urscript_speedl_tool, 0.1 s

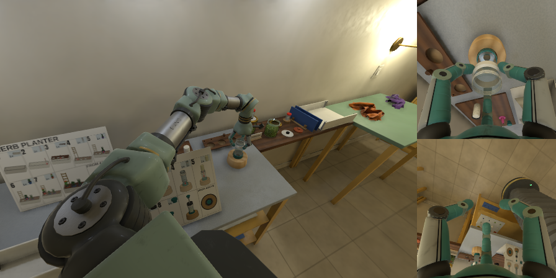R 615 374 43, 0 100 0, -96 0 -29, 55, tips 0 -36 147, 31 18 147, -31 18 147. L 172 535 596, 1 100 0, 51 0 -86, 48, tips 0 31 145, 24 -19 144, -31 -15 145. Base. Head 44 40. Camera 673, 0 64 77, 100 0 0

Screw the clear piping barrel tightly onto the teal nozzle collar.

speedl(in_tool([0.000, 0.000, 0.000, 0.00, 0.00, 0.00]), a=5) # right
rq_move(156) # right
set_thumb([0.000, 0.000, 0.000]) # right
set_index([0.000, 0.000, 0.000]) # right
set_middle([0.000, 0.000, 0.000]) # right
speedl(in_tool([0.000, 0.000, 0.000, 0.00, 0.00, 0.00]), a=5) # left
rq_move(196) # left
set_thumb([0.000, 0.000, 0.000]) # left
set_index([-0.001, -0.001, -0.010]) # left
set_middle([0.000, 0.000, 0.000]) # left
set_base([0.000, 0.000, 0.00])
set_head([0.00, 0.00])
